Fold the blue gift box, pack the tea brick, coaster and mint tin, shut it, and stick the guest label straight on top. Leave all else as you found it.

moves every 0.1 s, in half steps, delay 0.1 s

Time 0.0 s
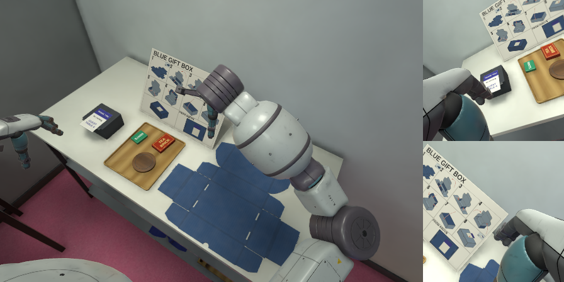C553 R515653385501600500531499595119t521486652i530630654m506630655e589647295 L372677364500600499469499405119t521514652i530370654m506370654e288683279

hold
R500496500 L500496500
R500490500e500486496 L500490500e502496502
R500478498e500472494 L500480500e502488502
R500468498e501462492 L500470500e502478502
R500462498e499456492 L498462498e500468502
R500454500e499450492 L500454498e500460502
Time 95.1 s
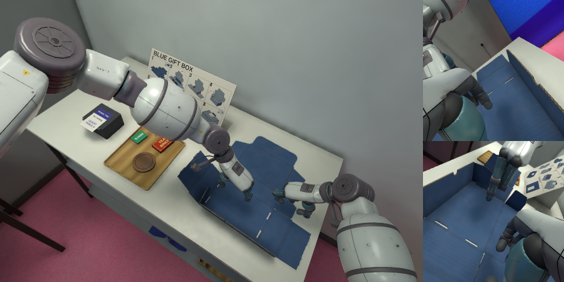C553 R585714334505600496417507556029t524524634i524592635m508554593e593646216 L534707344503600505416500554053t524492653i521392655m508445593e423584358

R512522499498498498500t500500499 L495528486t497500500
R512520501 L497530492
R510522501498500498500 L498530496
R510522499 L498532498
R510520499 L498530498
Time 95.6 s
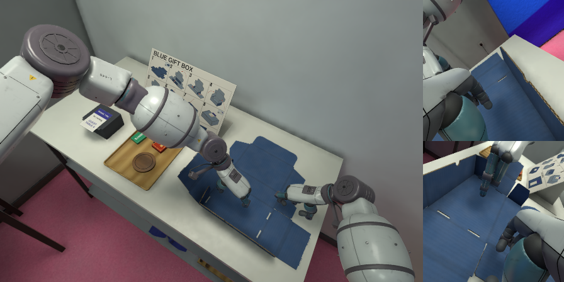C553 R588718334507600495417508555028t524524633i525592635m508554593e592647217 L533714341504600505416500553053t521492653i521392654m508445593e423587358

R512520499498500498500 L500530500
R510520501 L500528500
R506514500 L500520498
hold
hold
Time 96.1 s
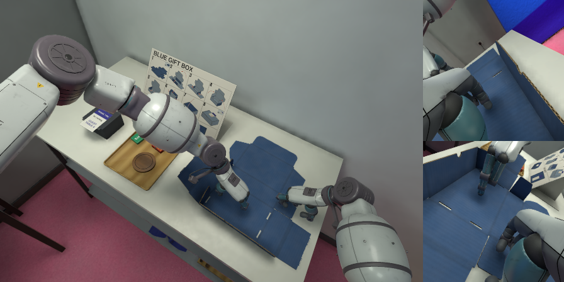C553 R591722334508600494417510555028t524524633i525592635m508554593e591648219 L533720341504600505416500554053t521492653i521392654m508445593e424593358

hold
hold
hold
L498500500
R500504500 L496500498
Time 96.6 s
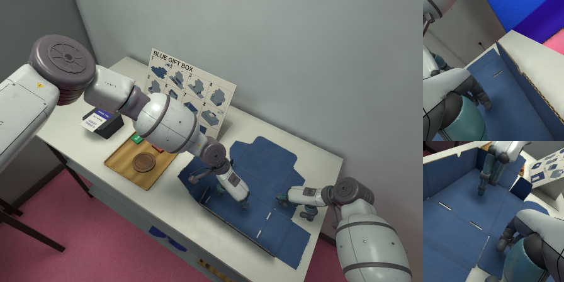C553 R591722334508600494417510555028t524524633i525592635m508554593e591648219 L533719341504600505416500554053t521492653i521392654m508445593e424593358

hold
R498504500
L500502498
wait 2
L500508500
L500514500
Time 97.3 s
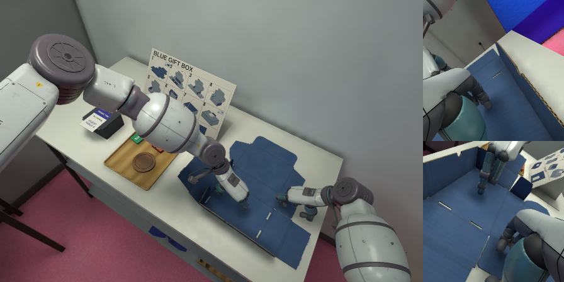C553 R591722334508600494417510555028t524524633i525592635m508554593e591648219 L533719341504600505416500554053t521492653i521392654m508445593e424592358

L500516500
L500514500
L498518500
L498522500
L498528500500500500500
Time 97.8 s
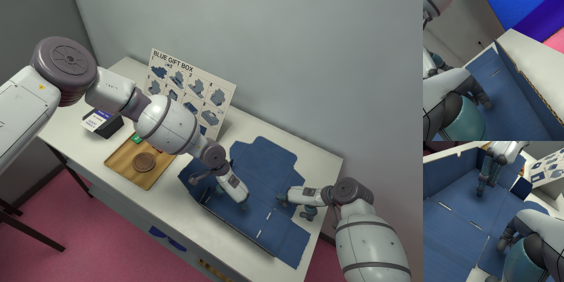C553 R591722334508600494417510555028t524524633i525592635m508554593e591648219 L533721341503600505415500553054t521493653i521392654m508445593e425593358

L498532502
L496532502t500498501
Li501498501
hold
Lt501497501
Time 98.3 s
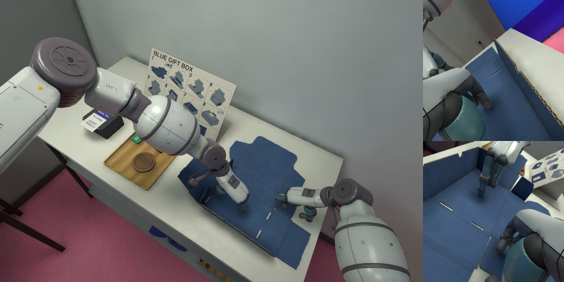C553 R590723334508600494417510555028t524524633i525592635m508554593e591648219 L533721340503600506415500553054t521494653i521393654m508445593e426593357

Rt500500501i504492504 L496534502i501497500
Ri505491502 L496538502
Ri505486495 Lt501497500i501496500
Ri503486494 Lt501496500
Ri502486493
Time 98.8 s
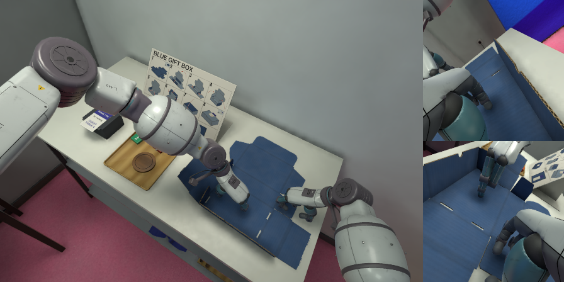C553 R590722334508600494417510555024t524524634i529582636m508554593e591648219 L533721340503600506415500553054t521494654i521393654m508445593e426593357

Ri501488492
Ri500488492 Li501496500
Ri499489491 Lt501496500
Ri499490491 Li501496500
Ri499491490
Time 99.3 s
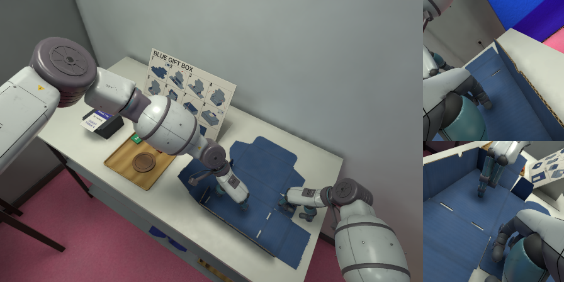C553 R590722334508600494417510555013t524524634i531562623m508554593e591648219 L533721341503600506415500553054t521493653i521393654m508445593e426593358

Ri497492490 Lt501495501i501495501
Ri499492489
Ri499493489
Ri500494489
Ri500495489 Lt501495501i501498500
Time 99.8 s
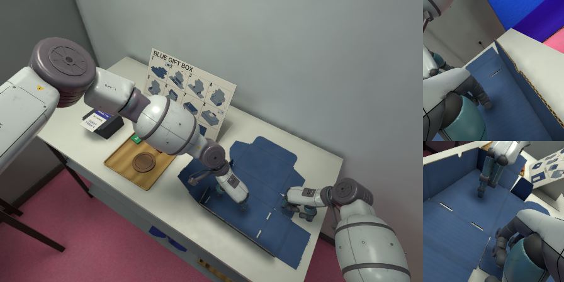C553 R590722334508600494417510555007t524524634i529549607m508554593e591648219 L533721341504600506415500553053t521492653i521392655m508445593e425594358

R506502506i500496489 Lt501489500i501507500m500500497
R510502507i500498491 Lt501481499i501515499m500501496
Ri500500494 Lt501476498i502520499
R506504506 Lt501479499i502517499m501500496
Lt502486500i502513500m501500496
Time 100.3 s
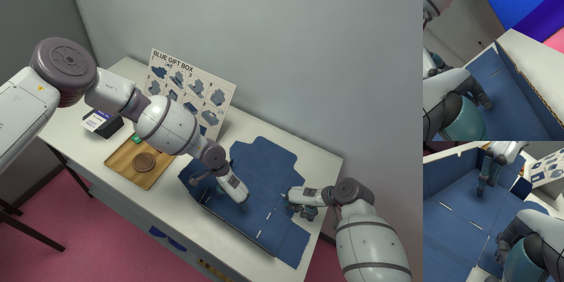C553 R591722334508600494417510555004t524524634i529544591m508554593e591648219 L533721340504600506415500553051t520491653i521394655m508446589e426593358

Lt501494500i501507500m500500496
R502508504 L494540504t501499500i501502500m500500496
R504524506502502500500 Lt501502500i501500500m500500496
R505538508 Lt501503501i501499501m500499497
R503532508 Lt500505501i500499501m500499500
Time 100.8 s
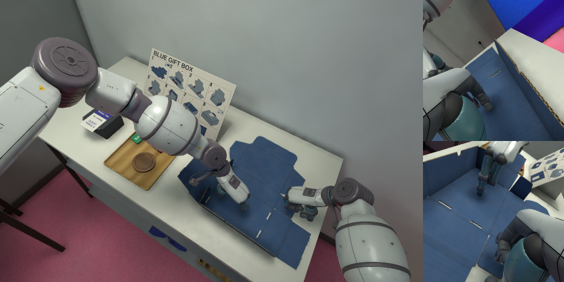C553 R591723335508600495417509555005t524524634i529544590m508554593e590649220 L533721340504600506415500553043t521485652i521396654m509446583e426593357

Li500498501m500500503
R504504504 Li500497500m500500504
Lt500506500m500501504
Lm500500504
Li500497500
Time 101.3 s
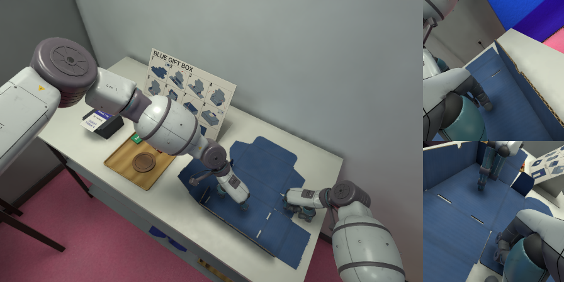C553 R591727335508600495417509556005t524524634i529544590m508554593e589650221 L533721340504600506415500553043t521484653i521397655m509445586e426593357

R502506504 Li500496500m500500503
hold
R502506504
R502506504 Lm500500501
hold
L492542503
R502508504 Lt500507501m500500501
R502512504
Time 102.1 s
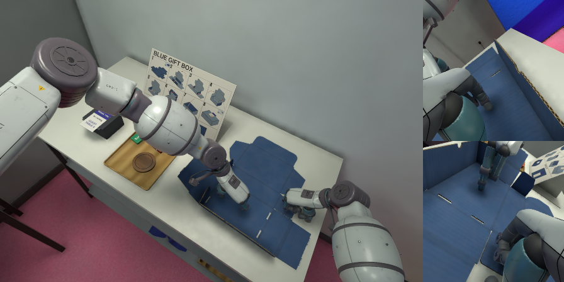C553 R591727335508600495417509556005t524524634i529544590m508554593e589650221 L533721340504600506415500553043t521484652i521396654m509446590e426594357

R502516504
R504518504
R502504504 L494542504
hold
hold
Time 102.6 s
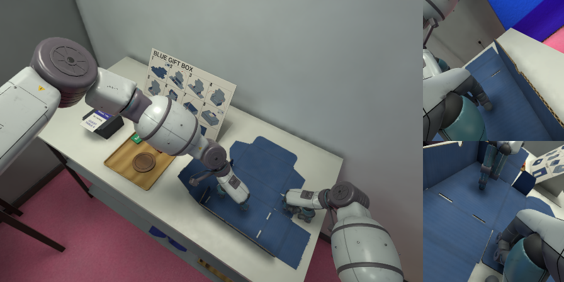C553 R591728335508600495418509556004t524524633i529544590m508554593e589651221 L533721340503600506415500553043t521484653i521396654m509446591e426593357

hold
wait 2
R502506506
R497506510
R493506512500500502500
R491506511
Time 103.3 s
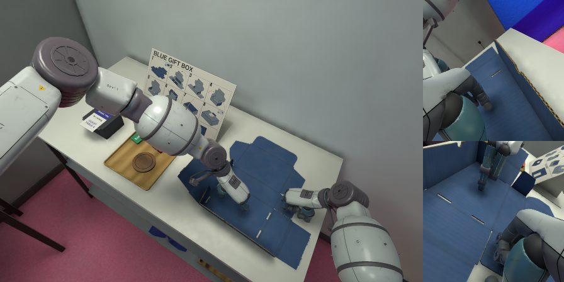C553 R590728336508600495417509556005t524524633i529544590m508554593e589651221 L534721340503600506415500553043t521485653i521397654m509446591e426593357

R493506512
R491506511
R491506511
R493508512
R497508510
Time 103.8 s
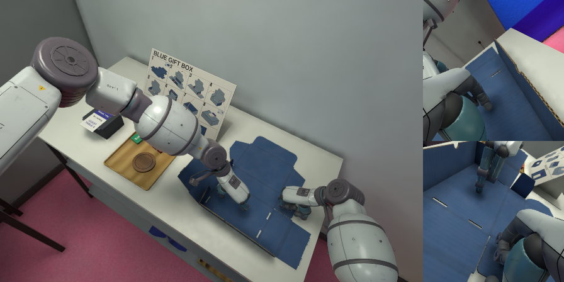C553 R588728337507600495417508556005t524524633i529544590m508554593e588651222 L534721340503600506415500553043t521485653i521396654m509446591e426593357

hold
R504506504
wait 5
R500508506
R495508508
R493508508500498502500
R493508508502498506500
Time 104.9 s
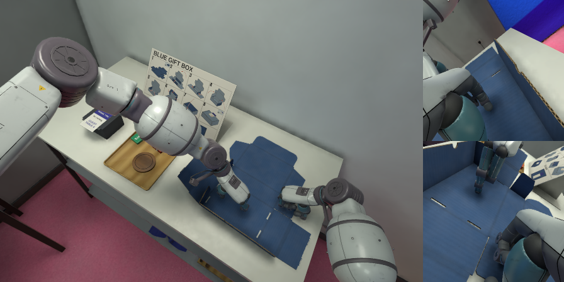C553 R587727338507600496418508556006t524523634i529544590m508554593e588651223 L534721340503600506415500553043t521485653i521397654m509446591e426593357

R495500508507498515500
R498494506514500523500t500502499
R502488504520500529500
R502482504522500534500
R502482506522500534500
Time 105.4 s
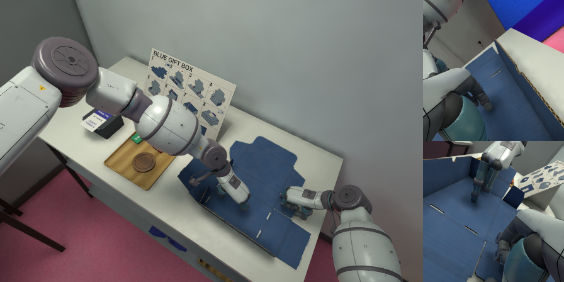C553 R587725338490599507417488555007t524521635i529544590m508554593e587654220 L534721340503600506415500553043t521485653i521397654m509446591e426593357

R497482508520500531500
R491476511514500523500
R481464517507498513500
R468460524e504492502
R464464530500500502500e506490504
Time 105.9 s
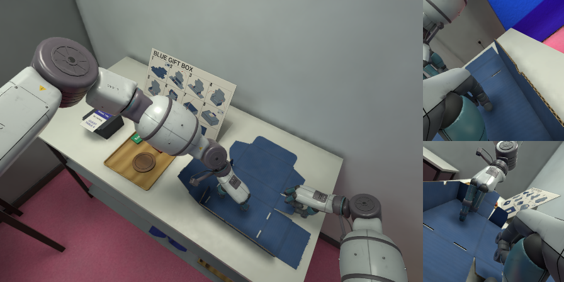C553 R585716339472594519421466552007t524522634i529544590m508554593e585658218 L534721340503600506415500553044t521485653i521397654m509446591e426593357

R457478537498500500500
R457494543496500498500
R458508551493500491500
R464514554487500483500 L492544505
R459526547484500475500
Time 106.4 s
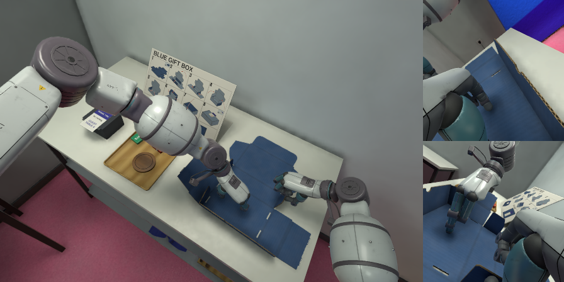C553 R575711349477596515420472553005t524523633i529544590m508554593e585656222 L534721340503600506415499553043t521485653i521397654m509446591e426593357

R459534539480500471500
R458542533482500473500 L492544503
R462546531485500479500
R468552528491500487500
R474550524e480506527
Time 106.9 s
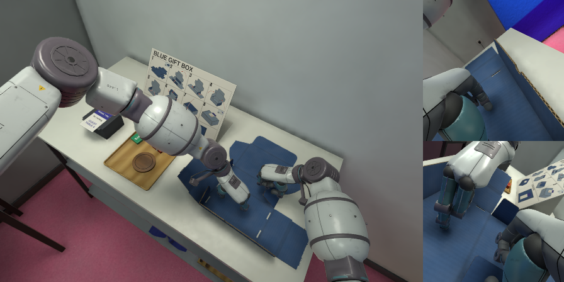C553 R565720356499600501417498555005t524524633i529544590m508554593e581653235 L534721340503600506415499553043t521485653i521397654m509446591e426593357

R487536515
hold
hold
R508498499t500512501i502507519
R514486495t500513500i498536544
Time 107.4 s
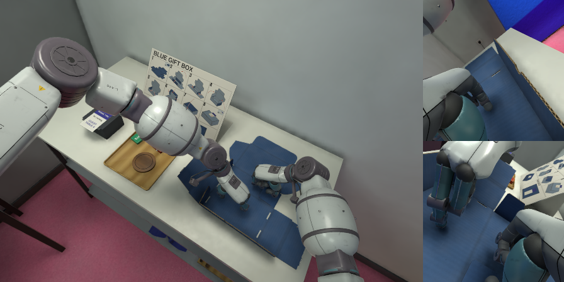C553 R562724358500600500417500555005t524524633i529544591m508554593e578653238 L534721340503600506415499553043t521485653i521397654m509446591e426593357

R523476492t500511497i497538540
R525476492t500504499i497528521 L492542503
R527482490t500499500i496516506
R527486488t500497501
R531490486t500496501
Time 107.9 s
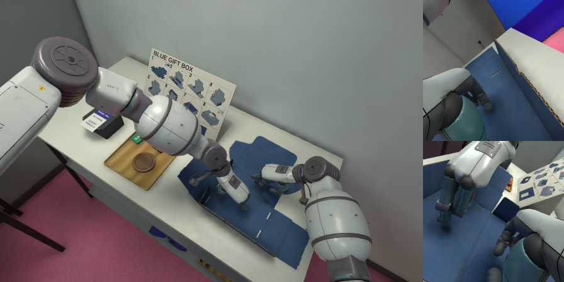C553 R567718355500600501417500555012t524536632i526582634m508554593e582651235 L534721340503600506415499553043t521485653i521397654m509446591e426593357

R531492486t500495501
R521498493
hold
hold
hold
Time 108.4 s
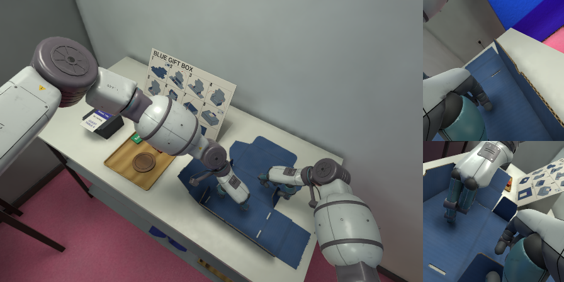C553 R572716352500600500417499555019t524530633i525586635m508554593e584650231 L534721340503600506415499553043t521485653i521397654m509446591e426593357

hold
R508506501t500502500i500498500
R514506497t500505500i501495500
R518508495i501495500
R516508495i501495500
R516508497t500502500i500495500
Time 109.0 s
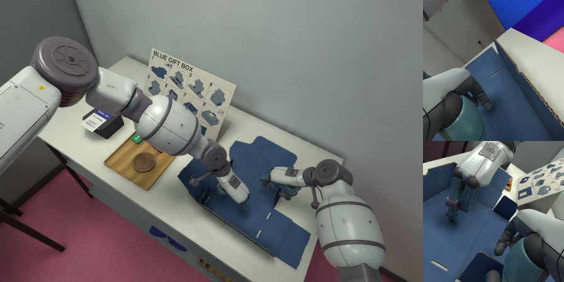C553 R574716351500600500417500555014t524534633i526582636m508554593e585650231 L534721340503600506415499553043t521485653i521397654m509446591e426593357

R516508497i500495500
R516508497t500502500i500495500
R516508495t500503500i501495500
R516508495t500503500i501495500
R516508495t500503500i501495500
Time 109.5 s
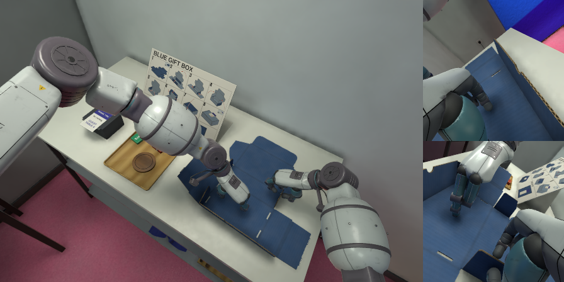C553 R578716348500600500417499555007t524537634i527575636m508554593e586650229 L534721340503600506415499553043t521485653i521397654m509446591e426593357

R518508495t500504500i500495500
R516508497t500504500i500495500
R512508499t500505500i500495500
Rt500505500
Rt500505500
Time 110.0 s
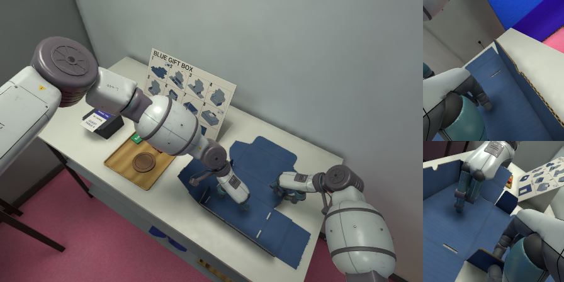C553 R581717346500600500417499555000t524543634i527567636m508554593e587650227 L533721340503600506415499553043t521485653i521397654m509446591e426593357

Rt500501499i500499499
R500504504t501504497i501495497m500500498
R492498493502500498500t501508495i502491495m500499496e513494481
R485490483502500494500t501511494i502490494e521494463
R482488475505500492500i502490494m500500496
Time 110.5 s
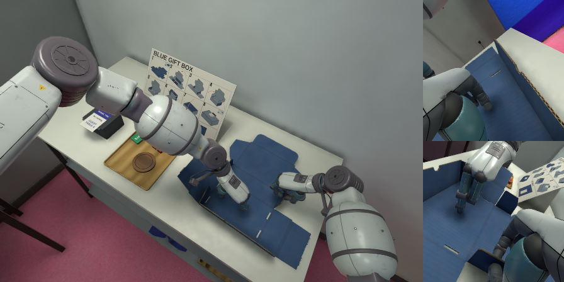C553 R580716345501600501417500555000t524545633i528565635m508554591e587649226 L533721340503600506415499553043t521485653i521396654m509446591e426593357

R478492472504500494500t502511494m500500496
R478496470504500494500t502512494i502488493m500500496
R476502470502500494500t503512494m500500496
R476508468502500494500m500500496
R476512470504500494500
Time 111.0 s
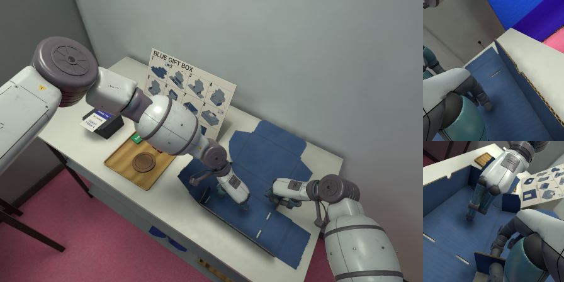C553 R574713338507600506417503556000t523546632i531565636m508555585e592649215 L534721340503600506415499553043t521485653i521397654m509446591e426593357

R476518470505500492500t503511495i499488492m500500496
R476522470503500492500
R478528472502500494500
R480532474502500494500m500501498
R484538477502498494500
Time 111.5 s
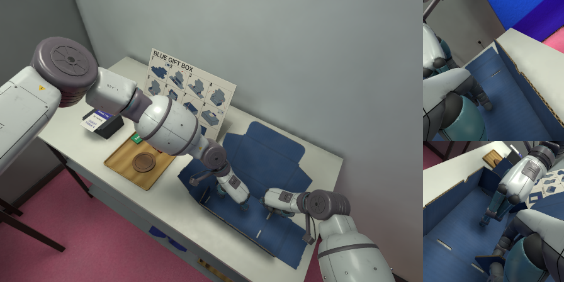C553 R569715331514598511418505557000t523546632i528565636m508555579e593651204 L533721340503600506415499553043t521485653i521397654m509446591e426593357

R487542479502500494500
R493534487500500496500
R498524496
hold
hold
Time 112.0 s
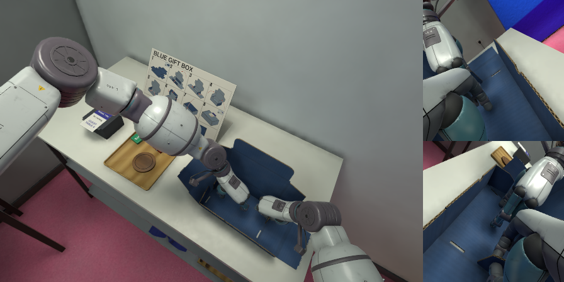C553 R566719328518597514418507556000t524546633i528565636m509557576e593653199 L533721340503600506415499553043t520485653i521397654m509446591e426593357

hold
R504522502
R504528502
R504532502
R506538502
R506540502
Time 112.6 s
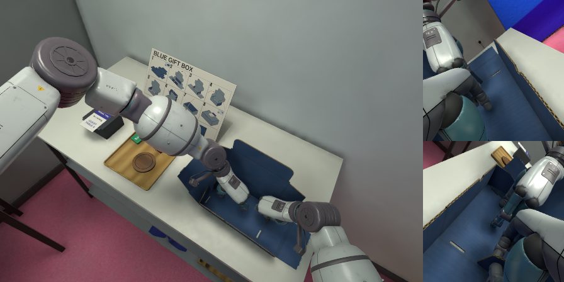C553 R566720328518597514418507556000t524545632i528564635m509557575e593653199 L533721340503600507415499553043t520484653i521396654m509446591e427593357

R506542500 L494544504
hold
hold
R506544500 L500486506
L496462506496502500500
L503428508t501501500i501501500m500500502
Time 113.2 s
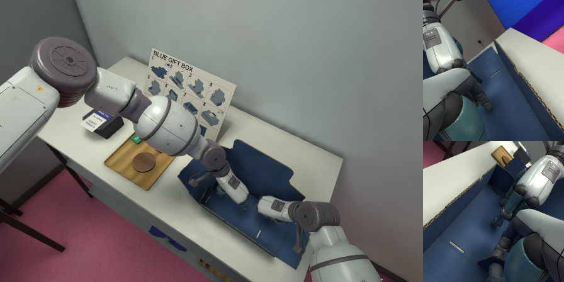C553 R565720328519597514418508556000t524544632i528563634m509556574e593654199 L532719340503600506415499553050t521490653i521393654m509446591e425590358

R508540499 L500416506t501502500i501499500
L493410510i500499500
R506540498 L479424519496500500500i500498500
R506542498 L460440531
R506544498 L445456542494502500500
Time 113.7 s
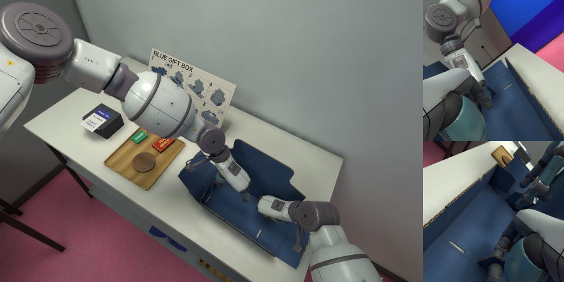C553 R566720328519597514418508556000t524544632i528563634m509556574e593653199 L530699342504600505416501554052t522492653i521392654m509446593e418576358

R506546498 L430476549492504499500
L422498553488504501500
L420510556486504501500
L426510555488504499500
L453510535
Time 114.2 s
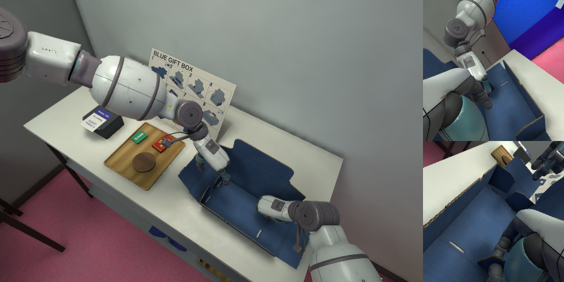C553 R566720328519597514418508556000t524544632i528563634m508556574e593653199 L512691353506600498417506556053t522492653i521392654m509446593e395580359

L485508515
L506508502498502502500
hold
L506508504
hold
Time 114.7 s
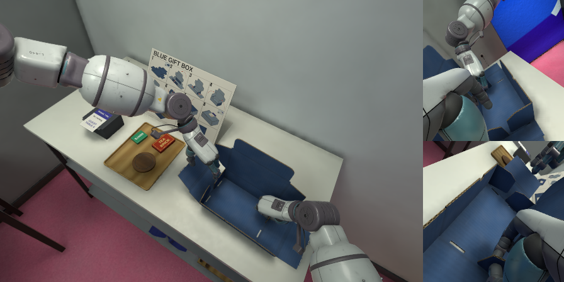C553 R566720328519597514418507556000t524544632i528563634m508556574e593653199 L506692357506600495418508557053t522492653i521392654m509446593e389583359

Lt500506500i500491498m499498505
Lt499524497i503473492m498484527
Lt500540488i506458483m497443546
Lt499543480i508461481m498412537
R504546496 Lt500530480i506477486m499417514
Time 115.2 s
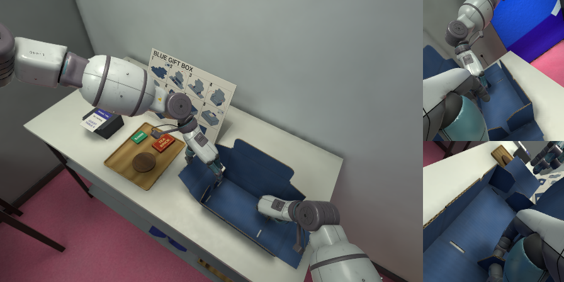C553 R566720328519597514418508556000t524544632i528563634m508556574e593653199 L505692357506600495418508557094t521514651i524367647m507430621e389583359

Lt499515487i503487490
Lt501507493i501494495m500476492
Lt501502496m500488494
hold
hold
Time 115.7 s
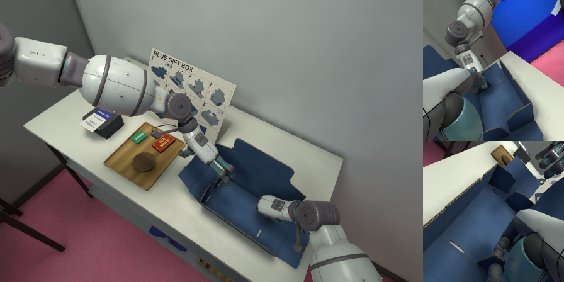C553 R566720328519597514418508556000t524544632i528563634m508556574e593653199 L505692357506600495418508557119t522544631i530341631m506343633e389583359

Lt489493507m500505508
Lt490483513m500505508
Lt492474517m499509508
Lt491481511m499513507
Lt493473510m499514507
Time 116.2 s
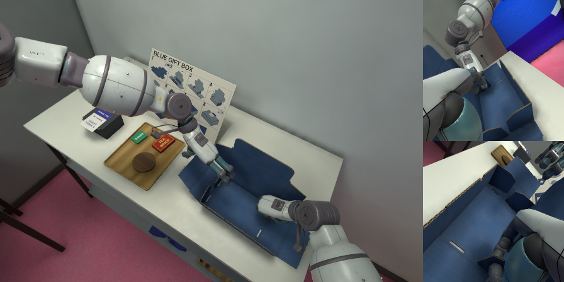C553 R566720328519597514418508556000t524544632i528563634m508556574e593653199 L505692357506600495418508557119t512529642i530340630m505345639e389583359

Lt493476506m500513506
Lt498476505m500513505
Lt500486502m500513505
Lt501493501m500513505
Lt500499500m500513504
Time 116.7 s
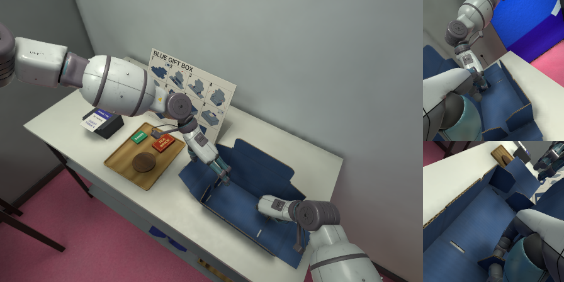C553 R566720328519597514418508556000t524544632i528563634m508556574e593653199 L505692357506600495418508557119t504495653i530340630m505366648e389583359

Lt500502499m500514503
Lm500514502
Lt500499500m501514502
Lt501495501m501513502
L506506506t502491501m501513501
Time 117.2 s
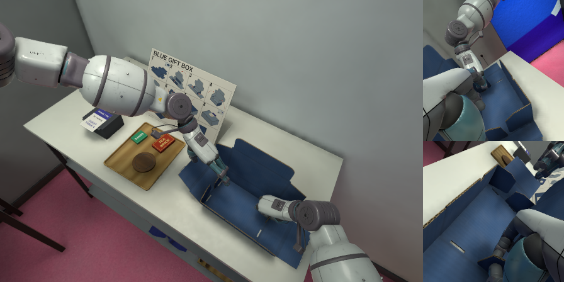C553 R566720328519597514418508556000t524544632i528563634m508556574e593653199 L505692357506600495418508557110t504494653i530340630m505387654e389583359

L510506507t502490500m500514500
L510506507t503489499m500514500
Lt503488499m500510500
Lt503489498
hold
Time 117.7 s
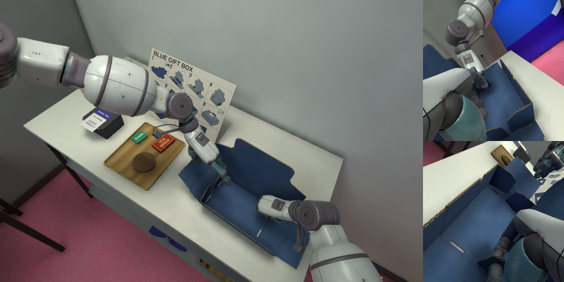C553 R566720328519597514418508556000t524544632i528563634m508556574e593653199 L506692357506600495418508557085t508479653i530340630m506408655e390584359

L502506504
L485504511498500498500t500499500
L467502520498502498500
L454502525498502496500
L456502523496502496500
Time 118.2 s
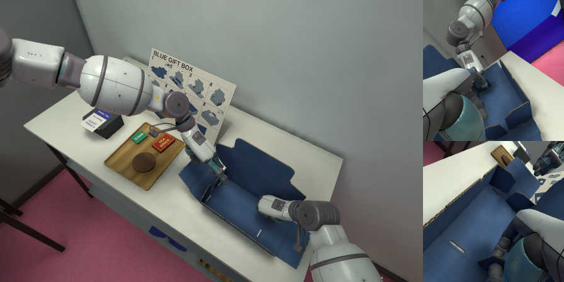C553 R566720328519597514418508556000t524544632i528563634m508556574e593653199 L503692359507600494418509557077t509472652i530340630m506410655e385585358

L456502523496504496500
L456502523496504496500
L456502523496504496500
L456502523496502496500
L456502525498502496500
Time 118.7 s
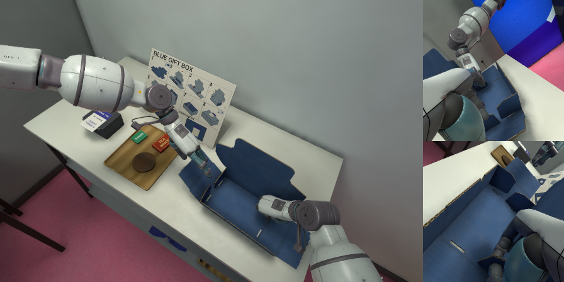C553 R566720328519597514418508556000t524544632i528563634m508556574e593653199 L490691364512599492421515559077t509472652i530340630m506410655e373588356

L456502523498502496500
L460502523496504496500
L462506521496504498500
L469514518496504498500
L477520514496502496500
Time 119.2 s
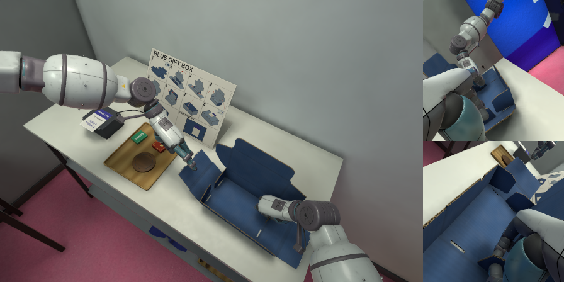C553 R566720328519597514418508556000t524544632i528563634m508556574e593653199 L479690369516598489423519561077t509472652i530340630m506410655e363591353

L485524511496502496500
L491528509498502496500
L495532508498504496500
L498536506498504496500
L502536506496504496500
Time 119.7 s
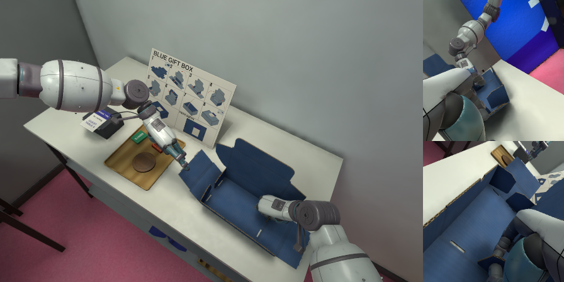C553 R566720328519597514418508556000t524544632i528563634m508556574e593653199 L474696370520597487426524563077t509472652i530340630m506410655e360596352

L502536506
L502536506498502496500
L502536504498502496500
L502526504498502498500
hold
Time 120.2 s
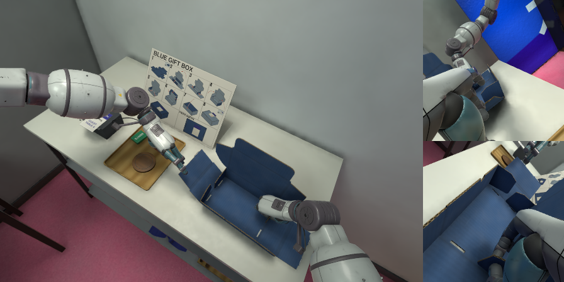C553 R566720328519597514418508556000t524544632i528563634m508556574e593653199 L473704371524596484428528564077t509472652i530340630m506410655e362603352

hold
R502544494
L506504502
L522500496498506496500
L541496485497514490500
L552494478497518486500
